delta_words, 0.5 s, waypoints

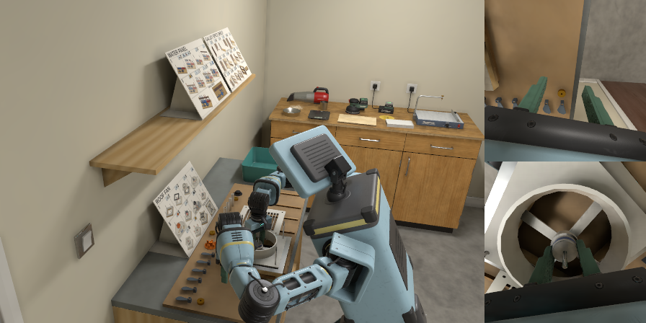R 83 1065 1478, 0 100 -1, -80 -1 -60, 36. L -31 960 1149, -1 100 -1, -40 -1 -92, 58. Base. Camera 1141, 1 42 91, 100 -2 0

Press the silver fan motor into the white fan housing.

R away 1 tipaway 0 open 16 L right 1 up 1 ccw 1 B500500500
